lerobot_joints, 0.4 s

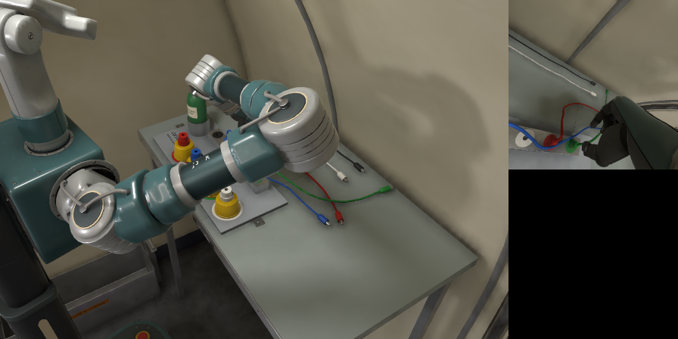R joints 124 34 -110 124 -99 95 -68, 463 -93 126, -5 -9 -99, 87 -49 1, 14, tips 15 26 124, 15 68 125, 6 43 74, -10 40 66, -22 39 60. Torso joints 624. Base. Camera -93 -688 794, 50 55 -67, 74 -67 0
{"j1.pos": 123.6, "j2.pos": 34.1, "j3.pos": -110.3, "j4.pos": 123.8, "j5.pos": -99.4, "j6.pos": 94.9, "j7.pos": -68.0, "grip.pos": 15, "thumb_x.pos": 15.1, "thumb_y.pos": 26.5, "thumb_z.pos": 124.2, "index_x.pos": 15.0, "index_y.pos": 67.6, "index_z.pos": 125.2, "middle_x.pos": 6.2, "middle_y.pos": 43.3, "middle_z.pos": 73.8, "ring_x.pos": -10.0, "ring_y.pos": 40.4, "ring_z.pos": 65.9, "little_x.pos": -21.6, "little_y.pos": 38.9, "little_z.pos": 59.6, "t1.pos": 624.2, "forward.pos": 0.0, "left.pos": 0.0, "turn_left.pos": 0.0}

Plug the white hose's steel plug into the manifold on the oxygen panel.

{"j1.pos": 117.9, "j2.pos": 33.7, "j3.pos": -106.8, "j4.pos": 111.0, "j5.pos": -105.9, "j6.pos": 82.3, "j7.pos": -73.5, "grip.pos": 14, "thumb_x.pos": 15.1, "thumb_y.pos": 26.9, "thumb_z.pos": 124.7, "index_x.pos": 15.1, "index_y.pos": 66.5, "index_z.pos": 125.1, "middle_x.pos": 6.1, "middle_y.pos": 43.2, "middle_z.pos": 73.5, "ring_x.pos": -10.0, "ring_y.pos": 40.5, "ring_z.pos": 66.0, "little_x.pos": -21.3, "little_y.pos": 38.9, "little_z.pos": 59.7, "t1.pos": 624.2, "forward.pos": 0.0, "left.pos": 0.1, "turn_left.pos": 0.0}
